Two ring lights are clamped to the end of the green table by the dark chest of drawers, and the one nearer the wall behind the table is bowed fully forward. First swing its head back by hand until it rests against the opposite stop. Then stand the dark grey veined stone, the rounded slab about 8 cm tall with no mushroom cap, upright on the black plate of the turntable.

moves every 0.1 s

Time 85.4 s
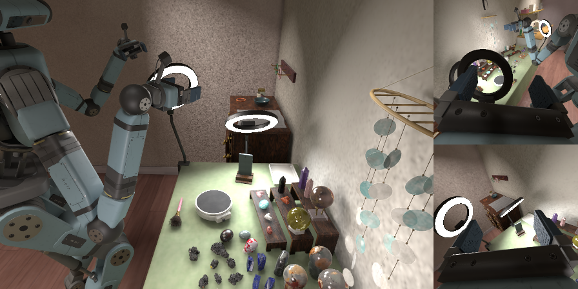C528 R475552437560507580579510440094e415642386 L403544562551507414416526452094e321621587

R500500500500500500495
R504503504499499500500
R511508509498499501485
R519515515496498502500
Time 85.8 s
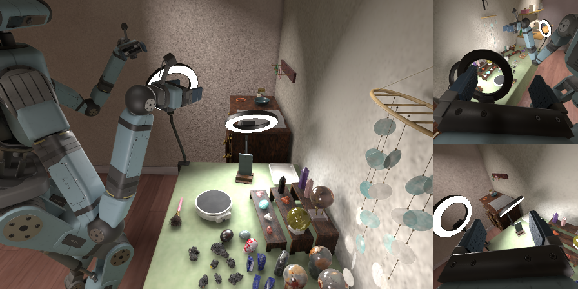C528 R479554440559509581580510441079e415642386 L403544562551507414416526452094e321621587

R526521521494497502489
R531524525493496502500
R533526527492495502490
R533526528492495503500e516493503
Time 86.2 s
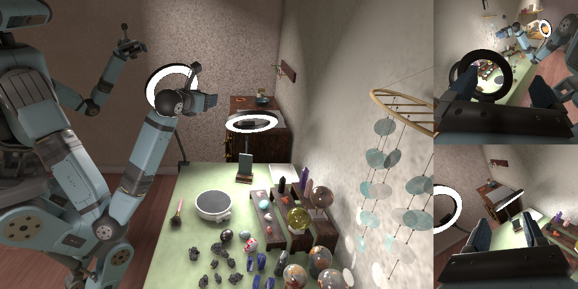C528 R493565452552520583584506445058e419639386 L403544562551507414416526452094e321621587

R533527527492496503489e517493506
R534526527492496503500e518491506
R533526527492496503489e519490506
R533526527492496502500e520490508
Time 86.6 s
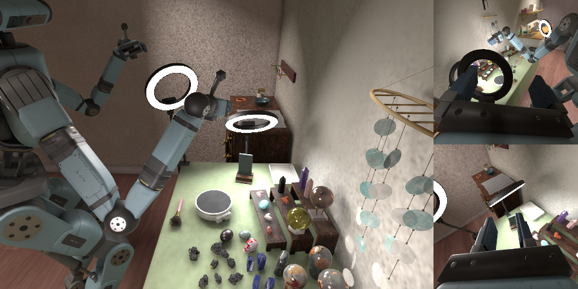C528 R507577464546533583587504450036e427635389 L403544562551507414416526452094e321621587

R534526527492496502489e521489510
R534526527492496503500e522488512
R533526527492496503489e522487515
R533526527492496503500e522486517
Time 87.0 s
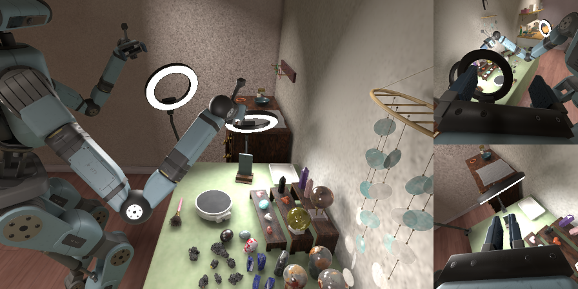C528 R522588476539544581590502456014e437630394 L403544562551507414416526452094e321621587

R534526526493496502493e522485519
R534526526493496502500e522485522
R533526527492496503495e522483525
R527526531493496502500e518486527
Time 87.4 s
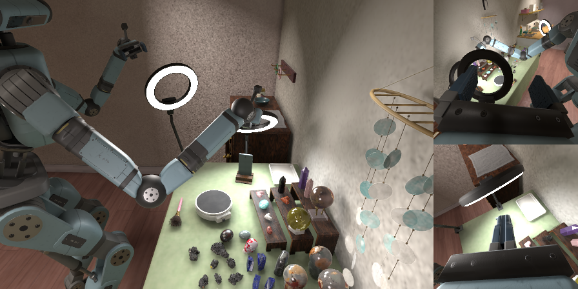C528 R537600488532555577592500462000e447623404 L403544562551507414416526452094e321621587

R518526536496498501500e510492529
R509524536498499501500e504498527
R502520533e500501523
R499516527e498503518
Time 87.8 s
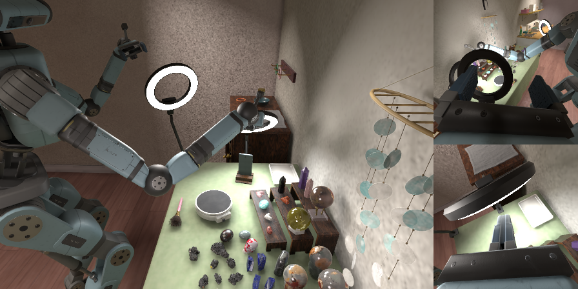C528 R540610504529557576593500464000e449621416 L403544562551507414416526452094e321621587

R499512519e498502513
R500507511
R500502504
R500500501
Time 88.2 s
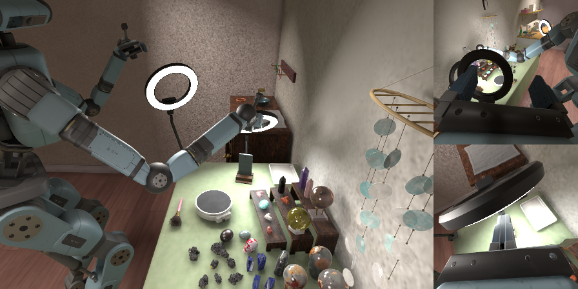C528 R540613508530557576593500464000e449622419 L403544562551507414416526452094e321621587

hold
hold
R499496503
R499491508
R499485514
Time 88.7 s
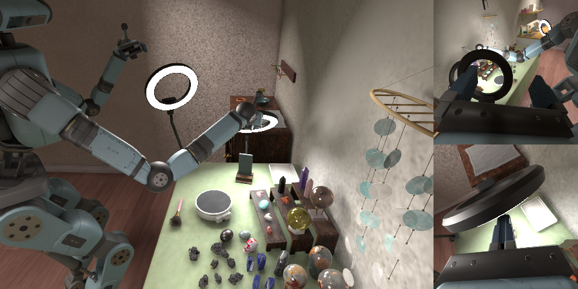C528 R540611509530557576593500464000e449621421 L403544562551507414416526452094e321621587

R499482518500500499500
R499476527501500499500
R499471536
R499471543501500499500e508482535
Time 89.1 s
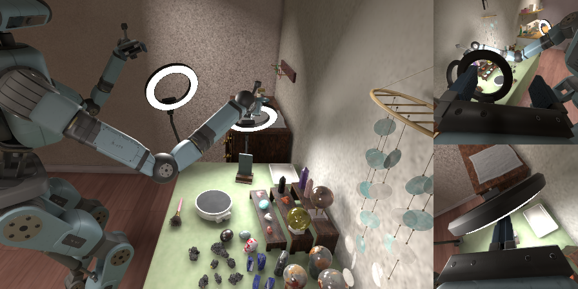C528 R539602519530557576593500463000e453616428 L403544561551507414416526452094e321621587

R499473546502500499500e505482537
R498478547e504481536
R498482548502500500500e503480536
R498485550e502479537
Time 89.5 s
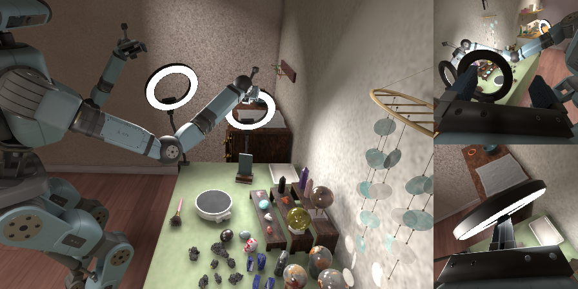C528 R539592539531556577593500463000e455607444 L403544562551507414416526452094e321621587

R498489551502499499500e500478537
R498493551e498477536
R498497550e497475536
R498500544
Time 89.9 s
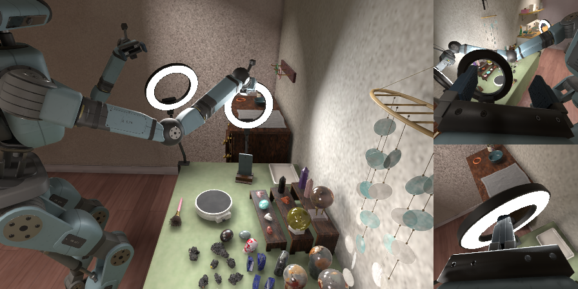C528 R538589560531554578593500463000e455597460 L403544562551507414416526452094e321621587

R498502534502500499500
R499502525
R499502518
R499502515
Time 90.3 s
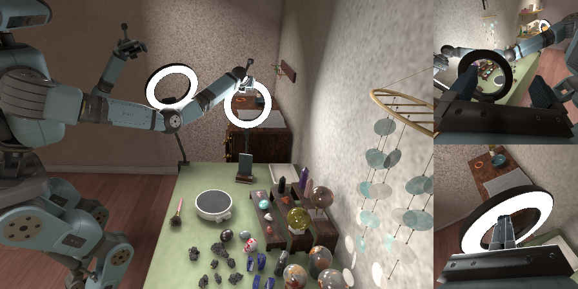C528 R538590571532553579593500463000e454591467 L403544562551507414416526452094e321621587

R499502515
R499501511
hold
hold
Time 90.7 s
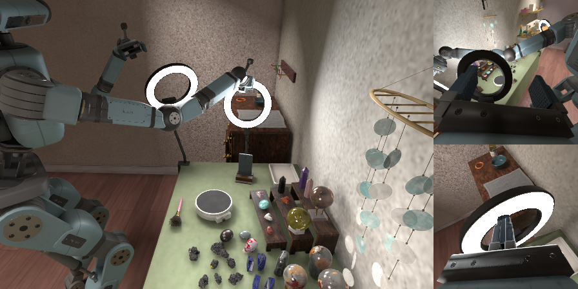C528 R538590572532553579593500463000e453589469 L403544561551507414416526452094e321621587

hold
R499501509
R499502500500502500500
R500504487499506501510
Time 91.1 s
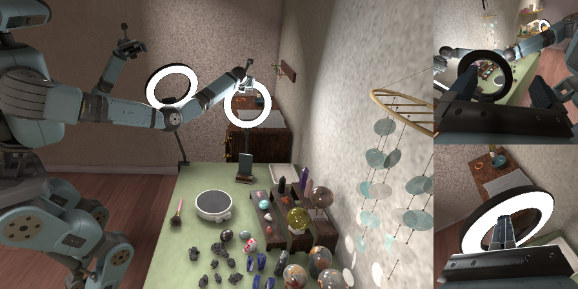C528 R538590572533553578592500461000e453590468 L403544562551507414416526452094e321621587

R502508468498510502508
R504510453499513502517
R505513446499515502500e501533458
R504516447498516502523e502528456
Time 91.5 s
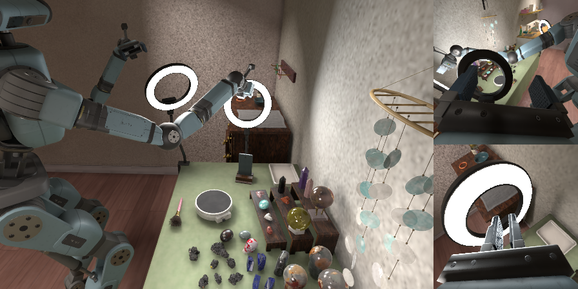C528 R539594554545556570583502445017e454604454 L403544562551507414416526452094e321621587

R503517449498516502500e504521452
R502518448498516503512e504518452
R503518446498515503500e504513451
R503518446498515502511e502510453
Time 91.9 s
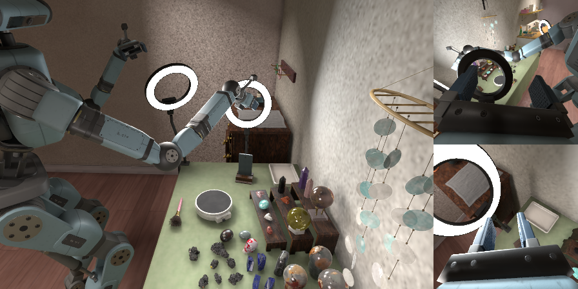C528 R540602531558559555568502426041e455612433 L403544562551507414416526452094e321621587

R503517447498516502500e503505452
R502517448498516502512e501503454
R503517447498516503500e501499454
R503518447498515503512e500497456
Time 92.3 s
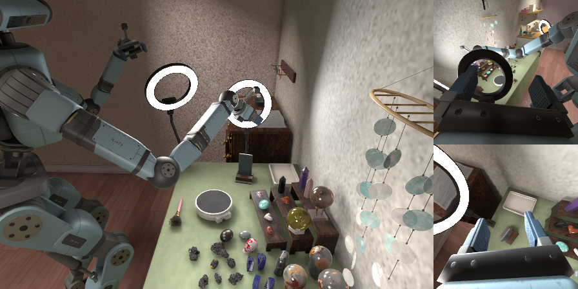C528 R542609507568563538547502412064e456613412 L403544562551507414416526452094e321621587

R503519447498515502500e500494456
R502519448498516502512e499493459
R502519448498516503500e499489460
R502519448498515503500e497490463
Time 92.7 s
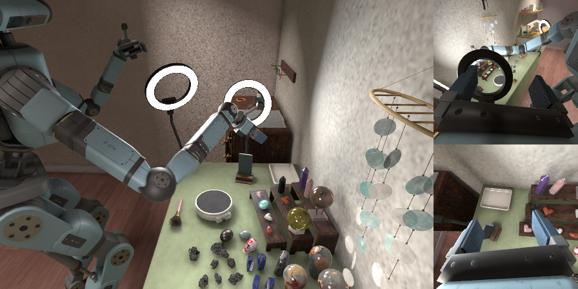C528 R543618484573566519525501403088e456610393 L403544562551507414416526452094e321621587

R501520448499514502500e492496467
R501520449500513502500
R501520450500513502500
R501521450500512502503
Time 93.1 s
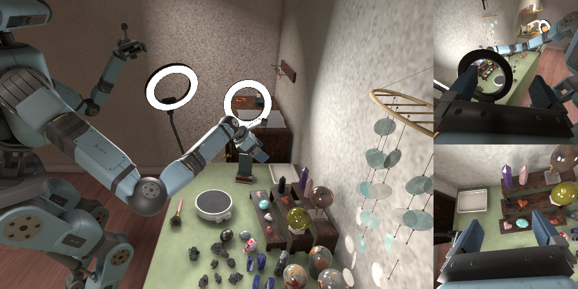C528 R543626461573568504504501400088e451609379 L403544562551507414416526452094e321621587

R501521450500512503500
R501522450500512503500e495484469
R501522450500512502500e496481469
R501522450500512502500e492488475
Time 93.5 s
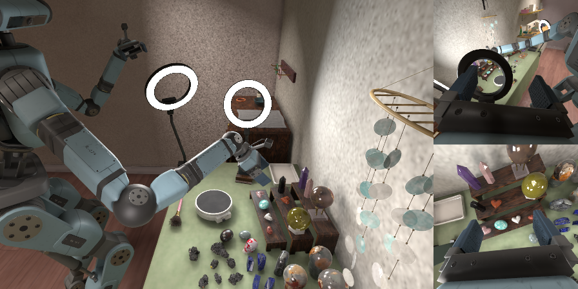C528 R544636438570571491486501401091e448604365 L403544562551507414416526452094e321621587

R500523451500512502500
R501523450500512502500
R501523450500512503500
R500522451500512502500
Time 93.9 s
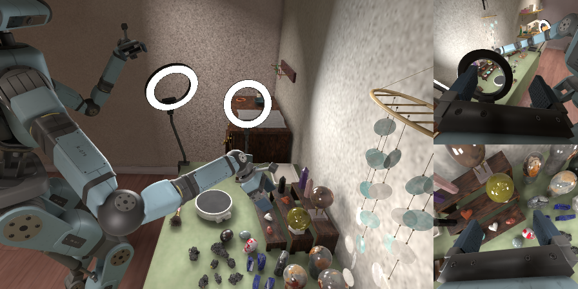C528 R544646416565573479468501405091e443601356 L403544562551507414416526452094e321621587

R500523452500513502500
R500524453500512502500
R500529460500510502500
R500534471500507501500
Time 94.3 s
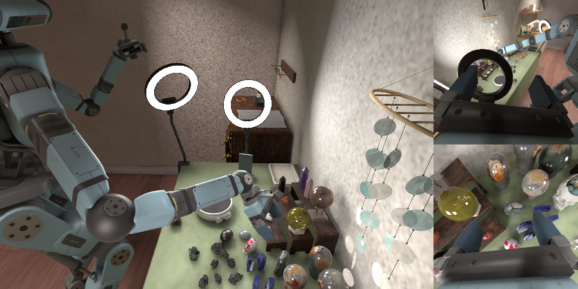C528 R544658396558575468452500412091e440600352 L403544562551507414416526452094e321621587

R500530485500504501500
R500521495
R499510499
R499503500
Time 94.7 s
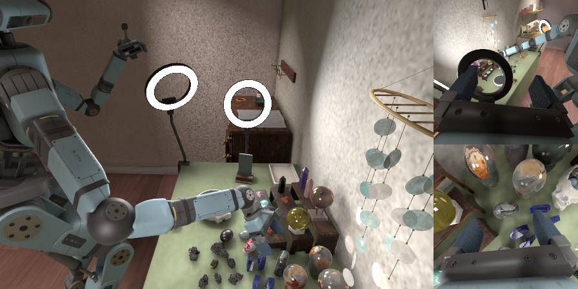C528 R544668391556576466449500414091e438604354 L403544562551507414416526452094e321621587

hold
hold
R505510499e505499504
R511519496e509500510
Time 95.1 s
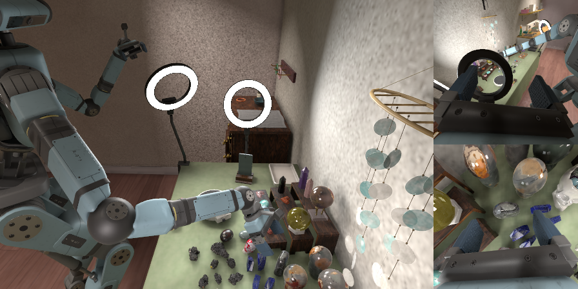C528 R545669391556576466449500414091e439604355 L403544562551507414416526452094e321621587

R514524493e507507515
R514526493e507508517
R511523494e509504515
R508518496e507503512
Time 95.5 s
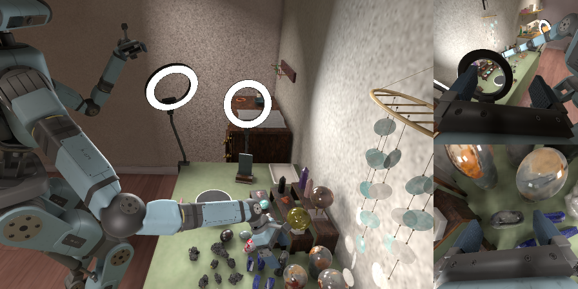C528 R551680388556576466449500414091e443606362 L403544562551507414416526452094e321621587

R505516497e506502510
R504514497e506499508
R503508498e504498505
hold
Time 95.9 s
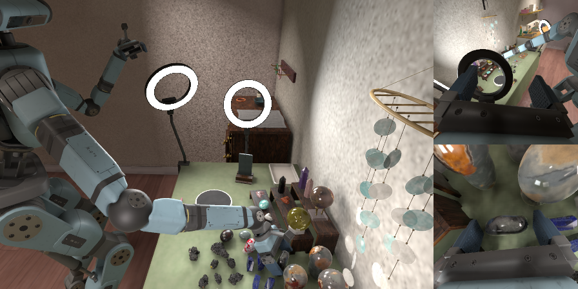C528 R553686387556576466449500414091e445607366 L403544562551507414416526452094e321621587

hold
R500499501500500500460
R500500500500500500460
R500500500500500500460
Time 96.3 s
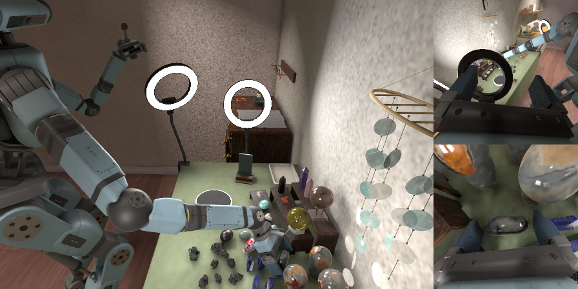C528 R553686387556576466449500414091e445607366 L403544562551507414416526452094e321621587

hold
R500500500500500500460
R500500500500500500490
R500500500500500500490
R500500500500500500490
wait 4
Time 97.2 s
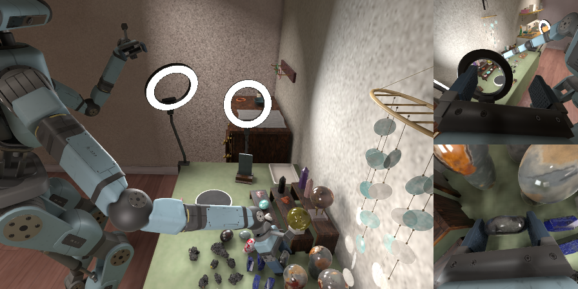C528 R553686387556576466449500414070e445607366 L403544562551507414416526452094e321621587

R497490502
R495478504
R493463505
R487455509
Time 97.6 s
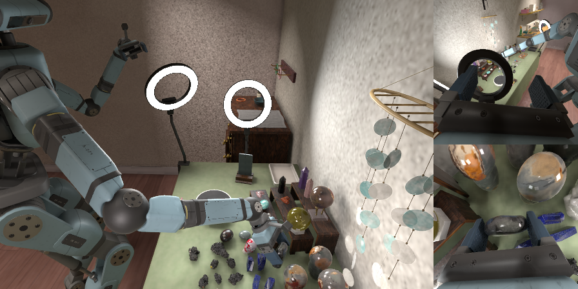C528 R550675389556576466449500414070e445602360 L403544562551507414416526452094e321621587

R482456517
R477465526
R472479534
R470491540
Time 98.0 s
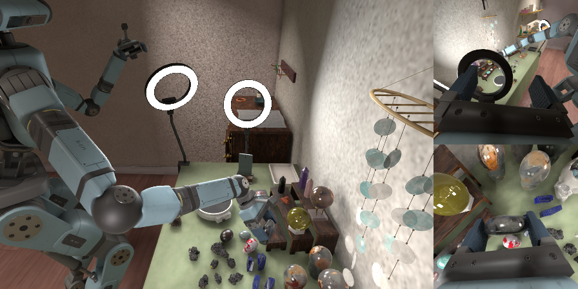C528 R539663402556576466449500414070e444594353 L403544562551507414416526452094e321621587

R469497542
R469499542
R468500542
R468500543
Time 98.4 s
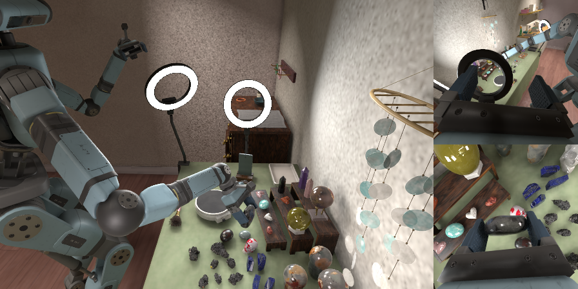C528 R525663420556576466449500414070e443600356 L403544562551507414416526452094e321621587

R469500543e504512516
R469501542e508508517
R469500542e509507519
R469500542e510506522
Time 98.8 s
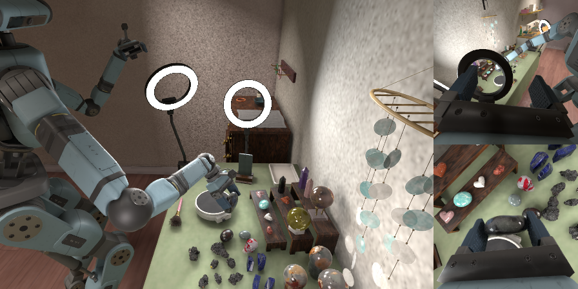C528 R511663439556575466449500414070e446605364 L403544562551507414416526452094e321621587

R469500542e511505524
R468501542e511506526
R471504539e510507527
R475509533e509506526
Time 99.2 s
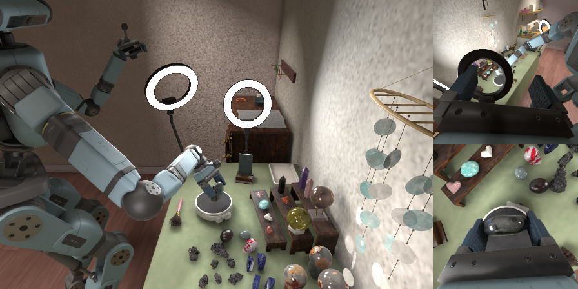C528 R498665457556576466449500414070e450608376 L403544562551507414416526452094e321621587

R484514521e506504519
R494515509e503502510
R499509502e501501504
R499502500e500500501
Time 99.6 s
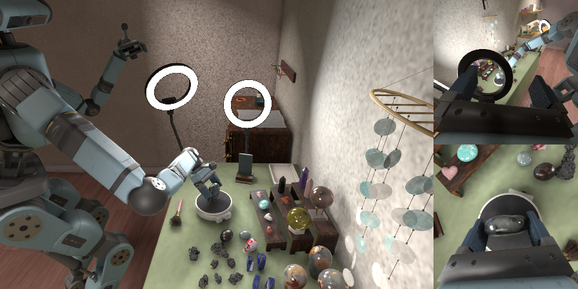C528 R495670461556576466449500414070e452609381 L403544562551507414416526452094e321621587

hold
hold
R500505500
R500511500e501501503
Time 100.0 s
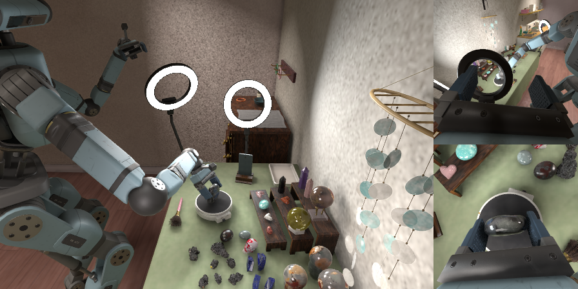C528 R495672461556576466449500414070e452609381 L403544562551507414416526452094e321621587

R500511500e502500503
R500507500e501500502
Re501500501
hold
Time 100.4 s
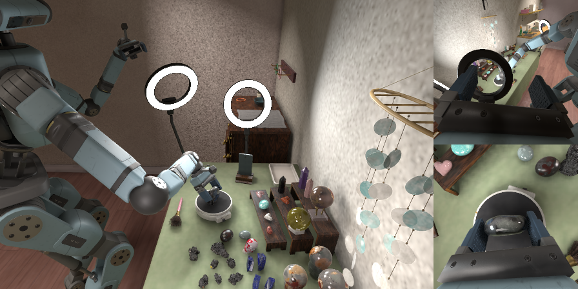C528 R495675461556576466449500414070e452609382 L403544562551507414416526452094e321621587

hold
hold
R500501500500500500523
hold
hold
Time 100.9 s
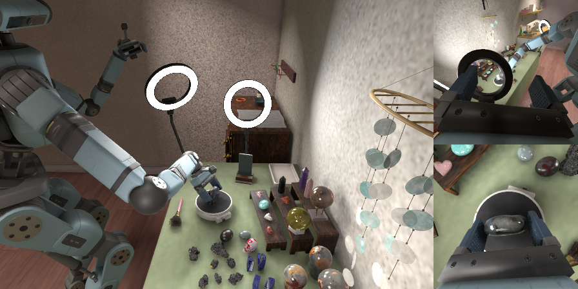C528 R495675461556576466449500414086e452609382 L403544562551507414416526452094e321621587

hold
hold
hold
R497495501e503495500
R493487504e507489501
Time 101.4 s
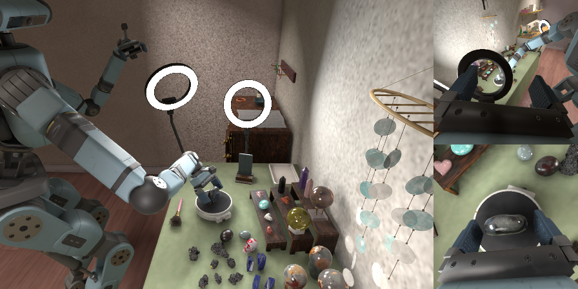C528 R494675461556576466449500414093e453609382 L403544562551507414416526452094e321621587

R488476508e513482503
R482467511e519474505
R481461512e521469507
R482460511e521467509
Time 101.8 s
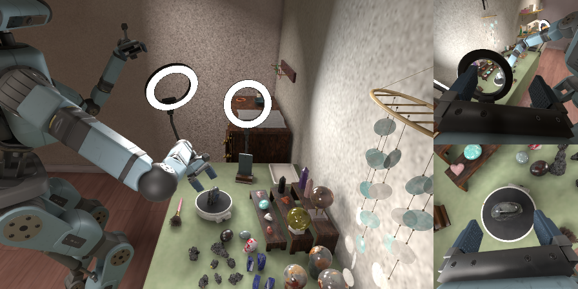C528 R488661465556576467449500414093e460598385 L403544562551507414416526452094e321621587

R485465509500501500500e518470510
R489474507e512479508
R493485504e507486505
hold
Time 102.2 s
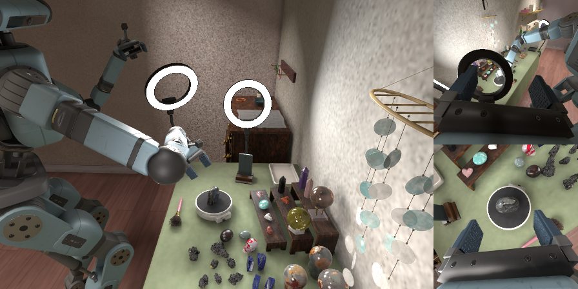C528 R482649468556575466448500414093e466588388 L403544562551507414416526452094e321621587

R500499500
hold
hold
hold
